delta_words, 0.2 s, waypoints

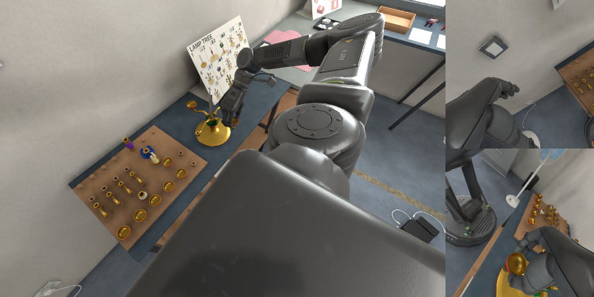R 43 551 489, 1 100 -1, -61 0 -79, 35, tips 15 20 124, 23 70 126, 6 71 126, -10 43 56, -22 42 51. L -510 160 -8, 21 97 -15, 79 -26 -56, 96, tips 15 12 123, 21 -106 124, 4 -106 125, -13 -107 122, -28 -104 102. Base. Head -55 57. Camera 701, 0 84 54, 100 0 0

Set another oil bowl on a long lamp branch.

R down 5 near 1 tipaway 0 close 15t501515497i499491498m500493498r500500500l501499501 L right 0 B500500500
